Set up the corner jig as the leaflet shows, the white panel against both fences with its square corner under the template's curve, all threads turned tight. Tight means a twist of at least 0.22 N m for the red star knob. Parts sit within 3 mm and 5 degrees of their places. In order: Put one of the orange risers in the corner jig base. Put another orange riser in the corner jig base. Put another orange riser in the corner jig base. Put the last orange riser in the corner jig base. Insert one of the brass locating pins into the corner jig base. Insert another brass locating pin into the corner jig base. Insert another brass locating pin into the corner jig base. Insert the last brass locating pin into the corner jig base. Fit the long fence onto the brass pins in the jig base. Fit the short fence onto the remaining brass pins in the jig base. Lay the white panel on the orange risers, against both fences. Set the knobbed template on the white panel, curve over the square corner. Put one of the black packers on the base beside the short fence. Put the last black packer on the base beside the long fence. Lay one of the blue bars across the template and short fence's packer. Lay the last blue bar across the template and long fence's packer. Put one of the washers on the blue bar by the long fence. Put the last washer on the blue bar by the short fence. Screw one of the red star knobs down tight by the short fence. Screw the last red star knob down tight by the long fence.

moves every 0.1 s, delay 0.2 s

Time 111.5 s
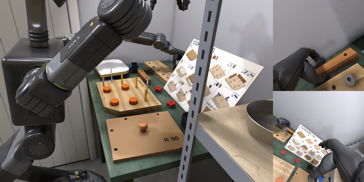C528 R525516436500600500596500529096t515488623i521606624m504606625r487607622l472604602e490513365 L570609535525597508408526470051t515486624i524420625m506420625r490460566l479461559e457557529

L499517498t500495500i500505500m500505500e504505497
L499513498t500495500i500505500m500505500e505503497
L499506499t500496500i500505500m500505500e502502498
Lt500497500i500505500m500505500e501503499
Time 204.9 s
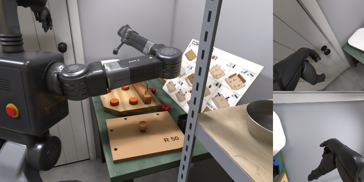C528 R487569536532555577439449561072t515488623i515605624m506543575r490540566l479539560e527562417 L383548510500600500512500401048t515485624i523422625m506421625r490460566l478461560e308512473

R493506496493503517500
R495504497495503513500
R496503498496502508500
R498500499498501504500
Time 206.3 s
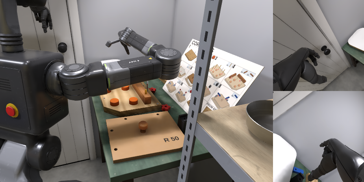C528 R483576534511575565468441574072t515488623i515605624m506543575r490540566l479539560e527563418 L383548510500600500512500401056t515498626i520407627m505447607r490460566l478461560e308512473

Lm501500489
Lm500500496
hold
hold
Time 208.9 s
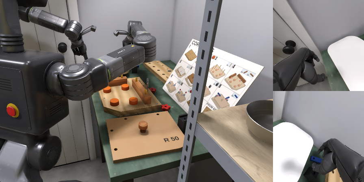C528 R485597550500600504465496594022t516520623i516571624m506543573r490541565l479540558e506557449 L426596526522597510540500408030t515485624i515423625m506456573r490460566l479461559e350524494

R499508499i500501500 L499510499
R499501499
R499499499500500500500
L499499499
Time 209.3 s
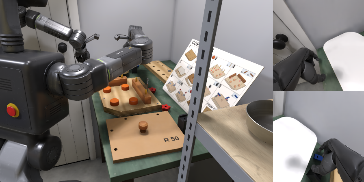C528 R485605551500600500465500594032t515515624i515579626m506543575r490540566l478539560e504561451 L428605527523597510542500409032t515486625i515421625m506456574r490460566l479461560e354530497

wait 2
R499498499
L498499500
R499497499
hold
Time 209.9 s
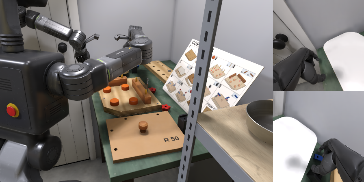C528 R485605551500600500465500594032t515514624i515579626m506543575r490540566l478539560e504561452 L428605527523597510542500409032t515486625i515421625m506456574r490460566l479461560e354530497

hold
hold
Ll501502499
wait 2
Ll501502499
hold
Ll501501500
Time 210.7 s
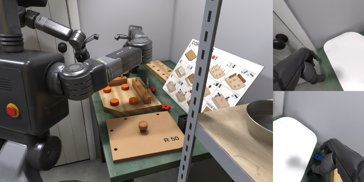C528 R485604551500600500465500594032t515514624i515579626m506543575r490540566l478539560e504561452 L428605527523597510542500409032t515486625i515421625m506456574r490460566l480464559e353530497

Ll501501501
hold
Ll501501501
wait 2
Rl502497499
hold
Rl502497499
Rl501498501
hold
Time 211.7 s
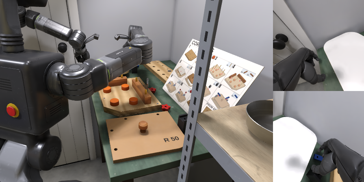C528 R485604551500600500465500594032t515514624i515579626m506543575r490540567l480536559e504561452 L428605527523597510542500409032t515486625i515421625m506456574r490460566l480466560e353530497

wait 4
R499503498 L499501499
R499508498 L499502499501500500500
R499511498 L500503499
R499510498 L500503499
R499510498 L499504499
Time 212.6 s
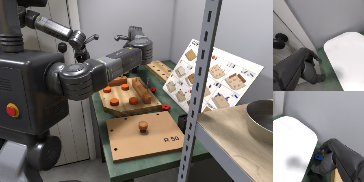C528 R485606550500600500465500594032t515514624i515579626m506543575r490540567l480535560e504562451 L428606527523597511542500409032t515486625i515421625m506456574r490460566l480466560e354530497

R497509498 L499504498
R494506497 L499505498
R491503496 L499505499e500510505
R489500495 L499504499e498512506
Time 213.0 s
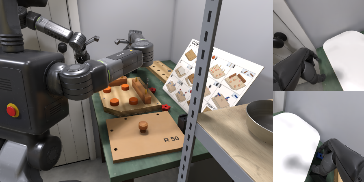C528 R484611550500600500465500594032t515514624i515579626m506543575r490540567l480535560e505564451 L428608527523597511541500409032t515486625i515421625m506456574r490460566l480466560e354531497

R488499494 L499504500e499513506
R488499494 L499504499
R490498495 L499504500
R496499498500500502500 L499504499
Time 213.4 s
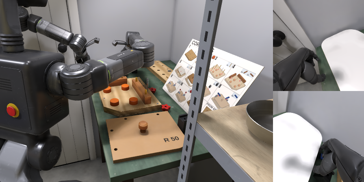C528 R481612548500600500465500594032t513514624i515579626m506543575r490540567l480535560e506564450 L428610527523597511541500409032t515486625i515421625m506456574r490460566l480466560e354536500

R502501501499500504500 L499504499
R505502502497500507500 L499504499
R504502501496500509500 L499504500
R503503501496500509500 L499503500
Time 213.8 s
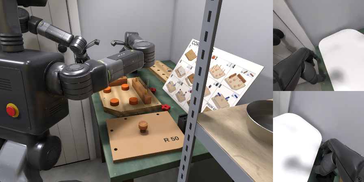C528 R479613548497600499465500594032t514514624i515579626m506543575r490540567l480535560e506565450 L428612527523597511542500409032t515486625i515421625m506456574r490460566l480466560e354537500

R502503500497500509500 L499503499
R501502500497500509500 L499502499
R502502500497500508500 L499502499
R500501500498500505500
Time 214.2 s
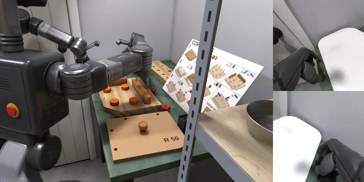C528 R480614548483598494465500594032t515514624i515579626m506543575r490540567l480535560e504569452 L428614527523597511541500409032t515486625i515421625m506456574r490460566l480466560e354538501

R499500499
hold
hold
R497498497500502499500 L503498503500501500500
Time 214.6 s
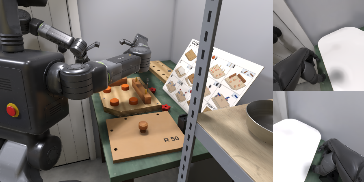C528 R481615548475597491465500594032t515514624i515579626m506543575r490540567l480535560e502571453 L428615527523597511542500409032t515486625i515421625m506456574r490460566l480466560e355539501

R496498496500503499500 L507498506500502499500
R496498496 L506499505
R498499498 L502499501500501500500
hold
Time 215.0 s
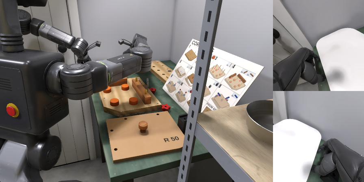C528 R480615548476597491467500594032t515514624i515579626m506543575r490540567l480535560e503570452 L430615528524597510540500408032t515486625i515421625m506456574r490460566l480466560e355539501

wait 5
R498499499
hold
R499499499
hold
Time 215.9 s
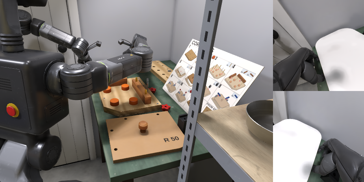C528 R480615548476597492467500594032t515514624i515579626m506543575r490540567l480535560e504570452 L431615529524597510539500408032t515486625i515421625m506456574r490460566l480466560e356539501

R498499498 L500499500
R495498497 L502499501
R494498497 L504499501
R493498497 L505499501
R493499497 L505499502
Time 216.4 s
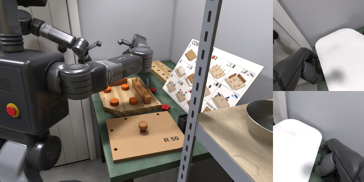C528 R479615547476597492467500594032t514514624i515579626m506543575r490540567l480535560e504570451 L431615529524597510539500408032t514486625i515421625m506456574r490460566l480466560e356540501

R493499497 Lt504500500
R493499498
L504499500
R492499498
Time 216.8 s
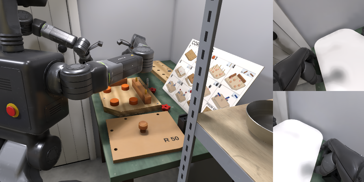C528 R478615547477597492468500595031t510515624i514580625m506543575r490540567l480535560e505570451 L432615529523597510540500408032t510486624i514421625m506456574r490460566l480466560e357540501

hold
R492496498 L504495501
R492490498500499501500 L504489501
R492482497 L505481500
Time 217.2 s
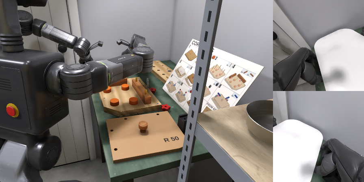C528 R478615547477597492468500595031t510515624i513580625m506543575r490540567l480535560e505570451 L432615529523597510540500408032t509486624i514421625m506456574r490460566l480466560e357540501

R493474496 L505474498
R495470493500498501500 L508469495501500499500
R499467491500497501500 L513466490501498499500
R503466489500496501500 L517465486500498499500
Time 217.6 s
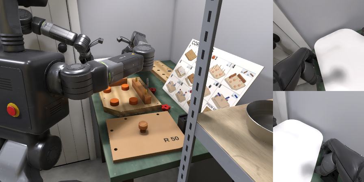C528 R479610546476597492468500595031t509515624i513580625m506543575r490540567l480535560e506568450 L433610530523597510540500408032t509485624i513420625m506456574r490460566l480466560e357538500

R505466487500496501500 L520465484500498499500
R505466487500495500500 L520466484501498499500
R505467487500495501500 L519468484501498498500
R504470487500496501500 L518471485500498498500
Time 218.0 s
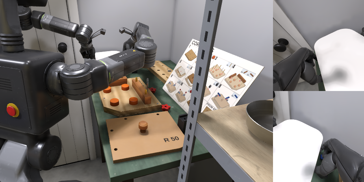C528 R483597543476597491466500594031t509516624i513580625m506543575r490540567l480535560e507562448 L438597524522597511543500410032t508485624i513420625m506456574r490460566l480466560e361532497

R503477488500496501500 L517476485500498499500
R500487491500496501500 L514486490
R496500494 L508500496
R492506497 L504506500
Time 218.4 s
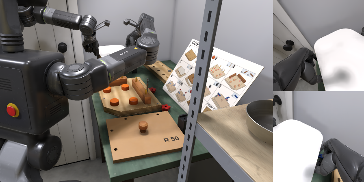C528 R488586538477597491462500592031t509515624i513580625m506543575r490540567l480535560e509558446 L444586517522597512547500412032t509485624i513420625m506456574r490460566l480466560e367528492

R491503498
L503498499501500498500
R491495497500498500500
hold
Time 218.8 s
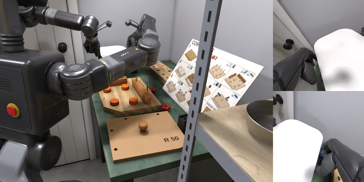C528 R489588537477597490461500592031t509515624i513580625m506543575r490540567l480535560e510559445 L445587516521597512547500412032t509485624i513419625m506456574r490460566l480466560e369528492

L503497501
B497501498
B488502492
B475505484
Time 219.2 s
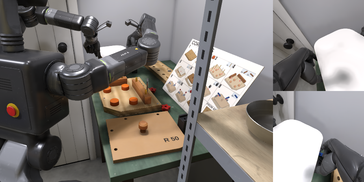C528 R489587537477597490461500592031t508515624i513580625m506543575r490540567l480535560e510559445 L445587516522597512548500412032t509485624i513419625m506456574r490460566l480466560e369528492

B462508476
L501493495 B452510470
B446512466
B442513463
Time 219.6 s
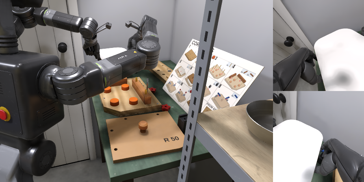C528 R491588525477597490465501594031t508516624i513580625m506543575r490540567l480535560e507559431 L446588506522597511544500410032t509485624i513419625m506456574r490460566l480466560e368528484

B441513463
B444513464
B450512467
B457509472
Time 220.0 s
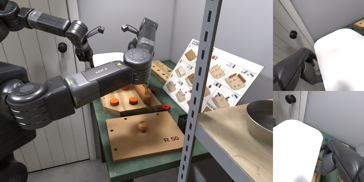C528 R490587490476597494475500597031t508516624i513580625m506543575r490540567l480535560e496559396 L443587476524597509534500406032t509485624i513419625m506456574r490460566l480466560e364528465

B467507479
B480504487
hold
hold
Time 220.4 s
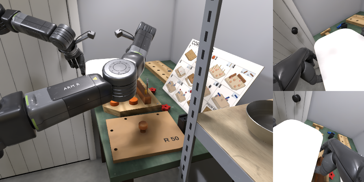C528 R487587464476597496484500599031t508515624i513580625m506543575r490540567l480535560e485559371 L439587454524597507526500403032t509485624i513419625m506456574r490460566l480466560e360529450

hold
hold
hold
R489494497
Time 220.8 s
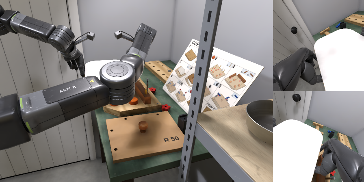C528 R488588463475597496485500599031t508516624i513580625m506543575r490540567l480535560e484559369 L440588454524597506525500403032t509485624i513419625m506456574r490460566l480466560e360529449

hold
hold
hold
hold
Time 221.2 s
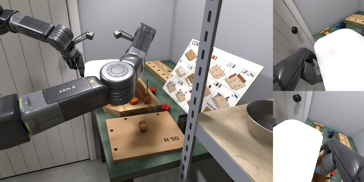C528 R487587462476597496485500599031t508516624i513580625m506543575r490540567l480535560e484559369 L439587453524597506525500403032t509485624i513419625m506456574r490460566l480466560e360528449

hold
R492498496 L504498496
R495501493500497501500 L507500490500499499500
R498504490500495501500 L511504484500498499500
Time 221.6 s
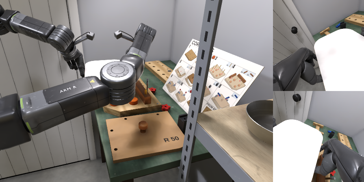C528 R487588463475597496485500599031t508516624i513580625m506543575r490540567l480535560e484559369 L440588453524597506525500403032t509485624i513419625m506456574r490460566l480466560e360529449

R501507487500494501500 L514506480501497499500
R502510483500494501500 L515509476501496499500
R502512480500494501500 L516512473500496498500
R501515483500494501500 L514516477500497498500
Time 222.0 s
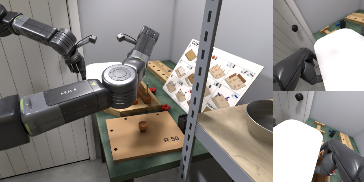C528 R490590459475597495481500598031t508516624i513580625m506543575r490540567l480535560e486561366 L443590447524597507528500404032t509485624i513419625m506456574r490460566l480466560e365530446

R498517489500495500500 L510518486500498498500
R494516495 L506517495
R492513499 L504513499500500499500
R491508500500498501500 L503507500
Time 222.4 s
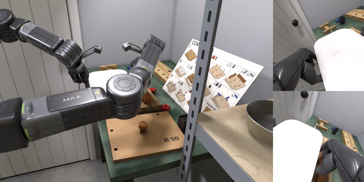C528 R493598452476597493475500597031t508515624i513580625m506543575r490540567l480535560e489566361 L447598438523597509534500406032t509485624i513419625m506456574r490460566l480466560e374534441

hold
R492498499
hold
L503497501
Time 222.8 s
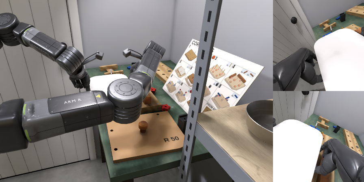C528 R493602452476597493475500597031t508515624i513580625m506543575r490540567l480535560e489568360 L447602437523597508534500406032t509485624i513419625m506456574r490460566l480466560e375537441

R492500499 L503500501
R493505498500499501500 L504504500
R493508498 L503508500501502498500
R493509498 L503510501
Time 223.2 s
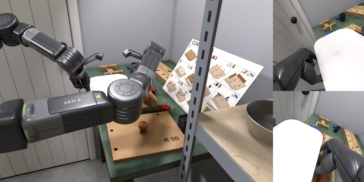C528 R494603451476597493475500597031t508516624i513580625m506543575r490540567l480535560e489568360 L447603437523597508534500406032t509485624i513419625m506456574r490460566l480466560e375537441

R492509499 L503509501
R492509499 L503508501
R492508499 L502507501
R492507500 L502506501
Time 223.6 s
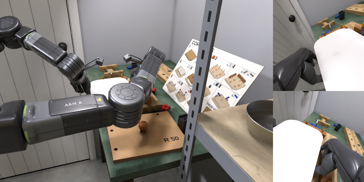C528 R494608451476597493475500597031t508515624i513580625m506543575r490540567l480535560e489571359 L448608437523597509533500406032t509485624i513419625m506456574r490460566l480466560e376540441

R492503500 L503502501
hold
hold
R496500501t504499500i501499500 Lt504501500
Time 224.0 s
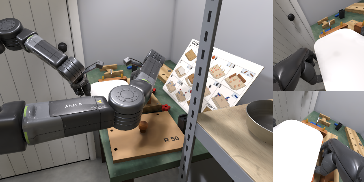C528 R494610451476597494475500597031t508515624i513580625m506543575r490540567l480535560e489572359 L447611437524597509533500406032t509485624i513419625m506456574r490460566l480466560e377542441

R500498502t501500500i501500500 Lt501500500i501500500
R500488501t500499500i500501500 Lt500501500i500499500
R498476500500500500500t500498500i500502500 Lt500502500i500498500
R496465500t500498500
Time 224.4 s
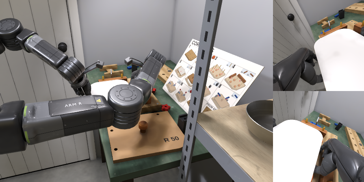C528 R495610451475597493474500597031t509515624i513580625m506543575r490540567l480535560e489572360 L448611437524597509533500406032t509485624i513419625m506456574r490460566l480466560e377542441

R495459499i500501500
R494459498 L503497501
R494465498t502499500i500499500l500501500e498482503 L507499503e504509499
R494476498t504499501i501499500l499502499 L509499504e505512500
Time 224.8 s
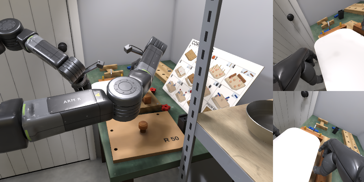C528 R494596451475597493475500597034t508514624i513582625m506543575r490540567l480535560e488567361 L449611437525597509533500406034t509486623i513417625m506456574r490460566l480466560e377542441

R495485499t505499501i502499500l499503499 L509499503e505511499
R497492499 L509499503e505512499
Rt503500500 L507499503e505511499
Rl500501500 L504499502
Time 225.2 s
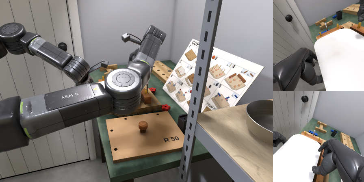C528 R492587451475597493475500597035t513512624i514581625m506543575r490540567l479537559e488562361 L453611439524597509533500406034t509487623i513417625m506456574r490460566l480466560e379546441

Rl500501500
L499498500
Lt501500501i500501500
hold
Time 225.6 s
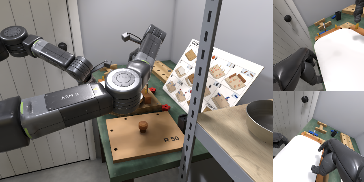C528 R492587451475597493475500597035t515512624i515581625m506543575r490540567l479538559e488561362 L455611439524597509533500406034t509487623i513417625m506456574r490460566l480466560e380548441

L500498500
L501499501e503508500
Lt501500500
L499499500
hold
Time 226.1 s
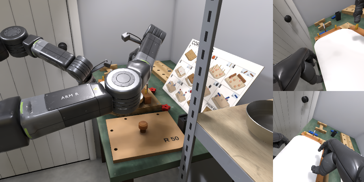C528 R492587451475597493475500597035t515512624i515581625m506543575r490540567l479539559e488561361 L455611439525597509533500406035t509487624i513418625m506456574r490460566l480466560e380549441

hold
R491497487501497498500 L495499498t501499499
R484496474502495497500 L492496497e497505505
R479495462503493496500 L494485497t502501500i501500500l500499500e497508506
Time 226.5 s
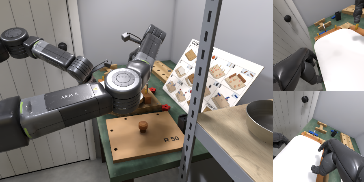C528 R492587450476597493474500597035t515512624i515581625m506543575r490540567l479539559e488561361 L455611439525597509533500406034t509487624i513418625m506456574r490460566l480466560e380550441

R475495455503492495500 L496473500500501500500t503502500i501501500l499498499e495500505
R473496451502491495500 L494466508500505502500t504502501l499497500
R472495450502490495500 L490462517500510503500i501501501l499497500
R471496450502490495500 L486466525500514504500
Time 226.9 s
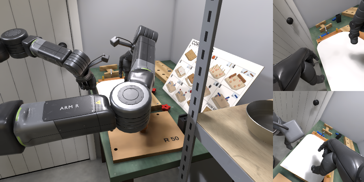C528 R483586434483599495464499593035t515512624i515581625m506543575r490540567l479539559e493563345 L453603439524597508531500405035t512487624i514418625m506456574r490460566l480464559e379551443

R471495451502490495500 L484471529500517505500t501500500i501500500
R472495450502490495500e498498455 L484473531500518505500l500499500
R472496450502490495500 L484474530501518505500
R474496453503491495500 L484474530501518506500t501500500
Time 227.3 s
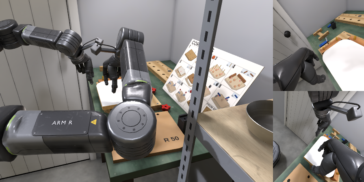C528 R471584413492600497450499587035t515512624i515581625m506543575r490540567l479539559e495565326 L448590450519598504510502400035t514488624i515419625m506456574r490460566l479462560e368543450

R477499459502492496500 L484473530501518506500e473489511
R485507473501495498500 L484474530501518505500e473490510
R492514487500497499500 L484474530501518505500
R497511495 L484474531500518505500
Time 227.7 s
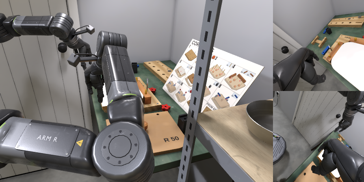C528 R461584394500600501440500580035t515512624i515581625m506543575r490540567l479539559e492565308 L441579463511599501483503402035t515488624i515419625m506456574r490460566l478461560e356539457

R499504499 L485475530500518505500
L486477526501516505500
L487482522501514504500
L490496515500510503500
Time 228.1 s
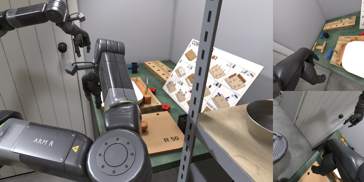C528 R461588393500600500439500579035t515512624i515581625m506543575r490540567l479539559e490566304 L435568476503600499457501410035t515488624i515419625m506456574r490460566l478461560e345537461

L494508509500505501500
L497509503501502500500
hold
L499499499500500500500
